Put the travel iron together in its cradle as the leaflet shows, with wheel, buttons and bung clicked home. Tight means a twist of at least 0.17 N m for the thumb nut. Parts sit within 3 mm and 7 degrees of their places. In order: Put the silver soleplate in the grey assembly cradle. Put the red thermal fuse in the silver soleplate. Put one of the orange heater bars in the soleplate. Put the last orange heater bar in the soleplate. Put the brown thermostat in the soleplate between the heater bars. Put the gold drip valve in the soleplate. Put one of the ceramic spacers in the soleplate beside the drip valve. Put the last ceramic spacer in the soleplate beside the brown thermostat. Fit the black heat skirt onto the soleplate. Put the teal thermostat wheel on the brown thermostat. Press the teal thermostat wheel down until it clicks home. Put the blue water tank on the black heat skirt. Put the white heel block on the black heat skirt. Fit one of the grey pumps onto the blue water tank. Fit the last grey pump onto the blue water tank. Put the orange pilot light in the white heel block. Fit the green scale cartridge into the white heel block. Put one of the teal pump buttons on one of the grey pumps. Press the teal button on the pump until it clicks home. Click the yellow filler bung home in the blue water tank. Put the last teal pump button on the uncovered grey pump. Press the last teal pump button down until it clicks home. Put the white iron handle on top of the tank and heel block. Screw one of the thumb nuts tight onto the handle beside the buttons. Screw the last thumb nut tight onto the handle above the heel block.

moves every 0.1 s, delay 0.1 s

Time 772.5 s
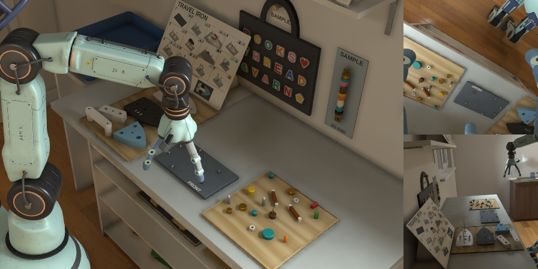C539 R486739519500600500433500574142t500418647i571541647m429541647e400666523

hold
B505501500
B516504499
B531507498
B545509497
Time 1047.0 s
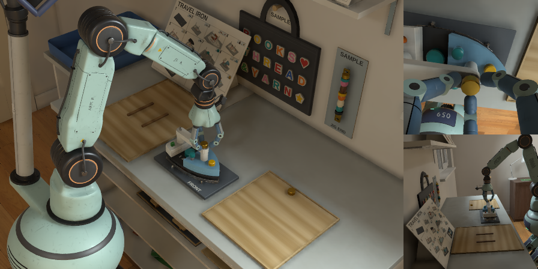C539 R504783591501600500552500415029t500477647i519512647m480511647e440670560

R500500500500445500500
R500500500500446500500
R500500500500446500500
R500500500500446500500
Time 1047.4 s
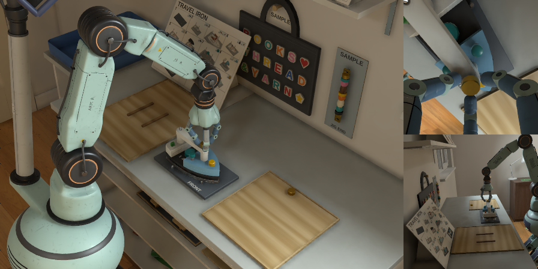C539 R504783591501600500600499491030t500477647i520512647m480511647e440670560

R500500500500446500500
R500500500500446500500
R500500500500446500500
R500500500500445500500
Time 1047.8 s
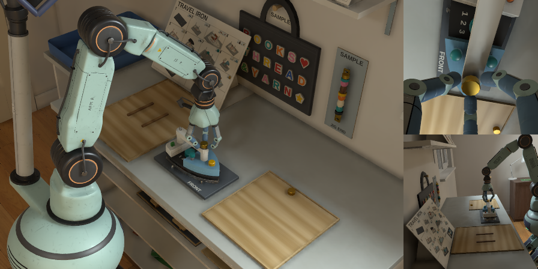C539 R504783591501600501581499558030t500477647i520512647m480511647e440670560

R500500500500446500500
R500500500499446500500
R500500500499446500500
R500500500500446500500
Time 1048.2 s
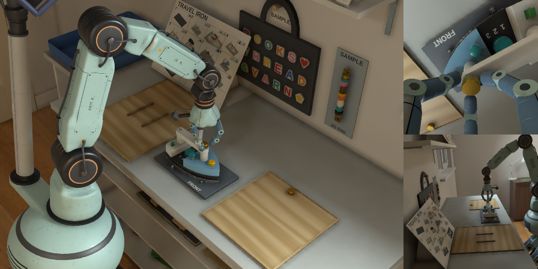C539 R504783591500600500514500599030t500477647i520512647m480511647e440670560

R500500500500445500500
R500500500500445500500
R500500500500446500500
R500500500500446500500
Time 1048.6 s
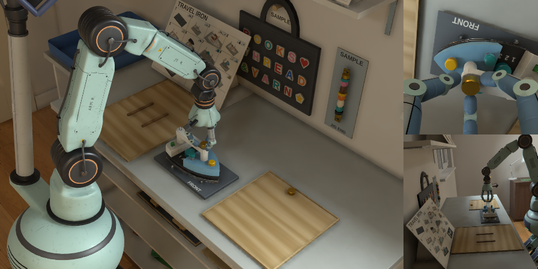C539 R504783591500600500437500578030t500477647i520512647m480511647e440670560

R500500500500446500500
R500500500500446500500
R500500500500445500500
R500500500500449500500
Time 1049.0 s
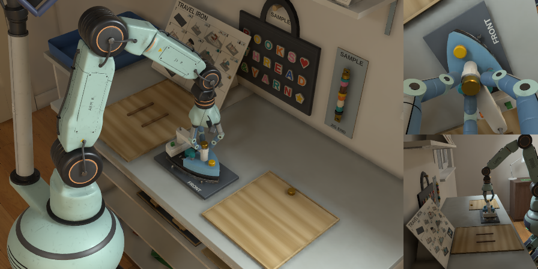C539 R504783591500600500400500507030t500477647i520512647m480511647e440670560

R500500500500468500500
hold
hold
hold
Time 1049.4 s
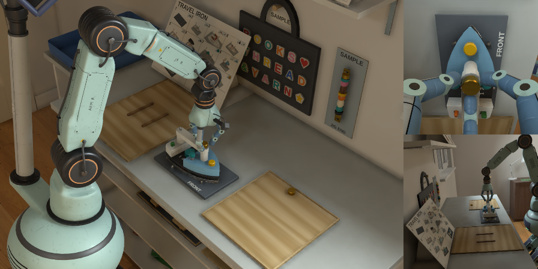C539 R504783591500600500402500479030t500477647i520512647m480511647e441670560

R500501500500502499500t500505500i496497500m504498500
R499501500500503499500
R499500500500505500500t500505500i496497500m505498500
R500500500500510500500t500501500i496498500m505498500
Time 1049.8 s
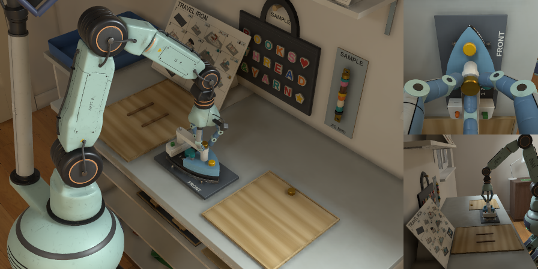C539 R504783591501600500401501484023t500481647i517509647m483510647e440670560

R500500500500527500500t500504498i495498498m504498498
R500500500500545500500t500508496i491496495m508495495
R500500500500553500500t500511495i488494493m510492493
R500500500500555500500
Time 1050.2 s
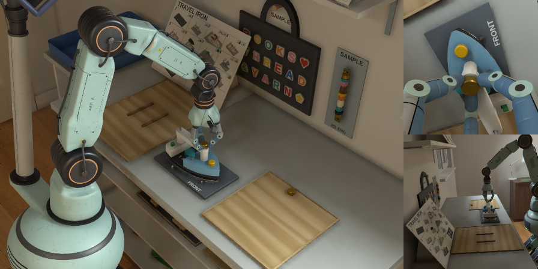C539 R504783591501600500409501540020t500482647i516509646m485510646e440670560

R500500500500554500500
R500500500500554500500i490494495m509493495
R500499500500555500500
R500499500500554500500
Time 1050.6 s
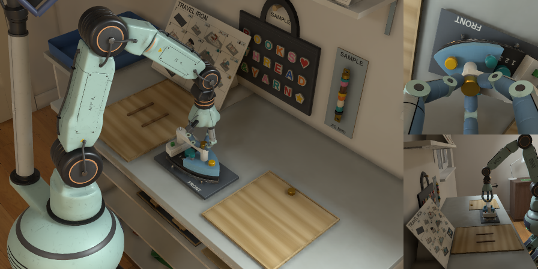C539 R504783591501600500467500594020t500482646i515509646m485509646e441670560

R500500500500555500500
R500500500501555500500
R500499499501554500500
R500499499500554500500
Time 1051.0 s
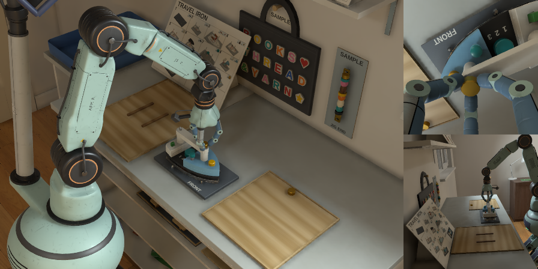C539 R504783591500600500546499589020t500482646i516509646m485509646e441670560

R500500500500555500500
R500500500500554500500t500509496m508492495
R500499500500554500500
R500499500500555500500
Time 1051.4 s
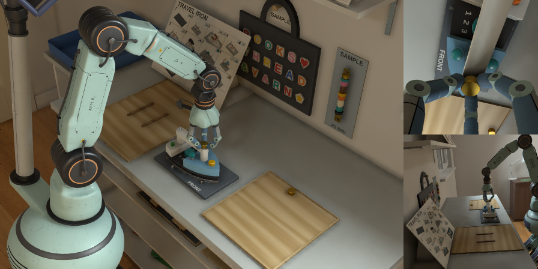C539 R504783591500600500596500527020t500482646i515509646m485509646e441671560

R499500500500554500500
R499500500500554500500
R500499500500554500500
R500499500500555500500
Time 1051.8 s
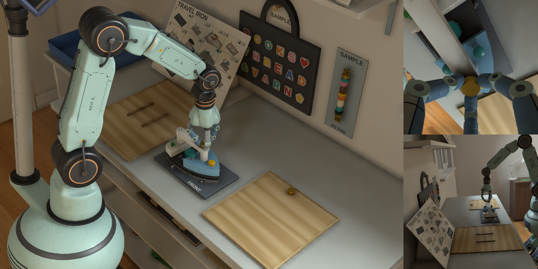C539 R504783591500600500586500449020t500482646i515509646m485509646e441671560

R500500500500555500500
R500500500500555499500
R499499500500555499500
R499499500500554500500
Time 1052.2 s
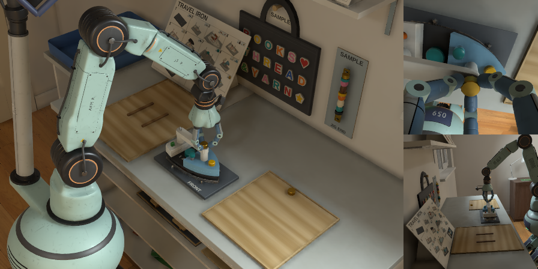C539 R504783591501600500521500402020t500482646i515509646m485509646e440670560

R500500500500555500500
R500500500500555500500
R500499500500554500500
R500499500500551500500
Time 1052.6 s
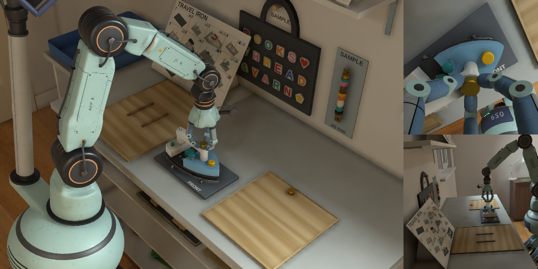C539 R504784591500600500435500424020t500482646i515509646m485509646e441670560

R500500500500531500500
R500499500500511500500i490493494m508491495
R500499500500502500500t500508496i492494495m506492496
Rt500506497i494495496m505494497
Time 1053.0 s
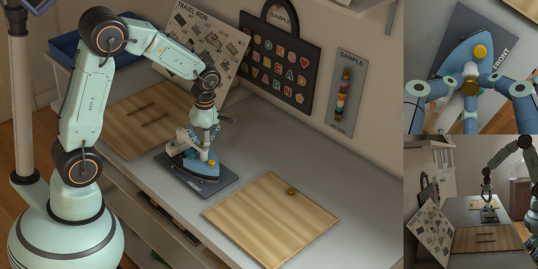C539 R504784591500600500422500438020t500482646i515509646m484509646e440670560

Rt500505498i495496498m504496498
R500499501500499500500t500502499i498499499m501499499
R500499501500497500500t500499500i501501500m499501500
R500499500500494500500t500497500i502501500m497501500
R500499500500488500500t500497500i502501500m497501500
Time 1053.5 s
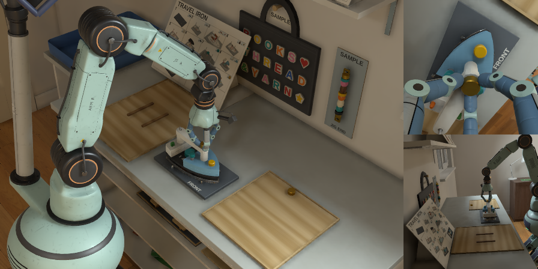C539 R504783591500600500424501435023t500480647i517510647m483509646e440670560

R500500500500471500500m498501500
R500500500500455500500
R499500500500447500500t500499500i501501500
R500500500500446500500m500501500
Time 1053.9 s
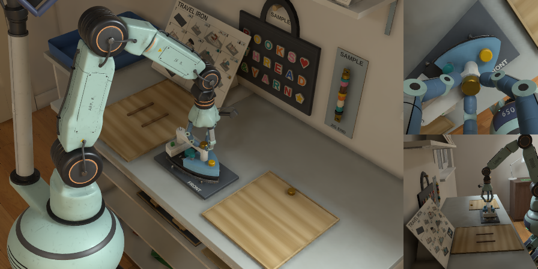C539 R504783591500600500465500406028t500478647i518511647m481510646e440670560

R500500500500446500500i501500500
R500500500500446500500i501500500m499501500
R500500500500445500500
R500500500500445500500
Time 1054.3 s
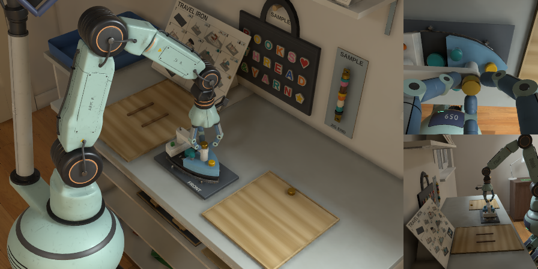C539 R504783591500600500544500410029t500477647i519511647m480511646e440670560

R500500500500446500500
R500500500500446500500
R500500500500446500500
R500500500500446500500
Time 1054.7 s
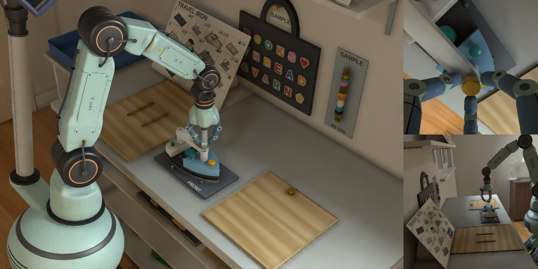C539 R504783592501600500596500470030t500477647i520511647m480512646e440670560

R500500500500446500500
R500500500500446500500
R500500500500446500500
R500500500500445500500
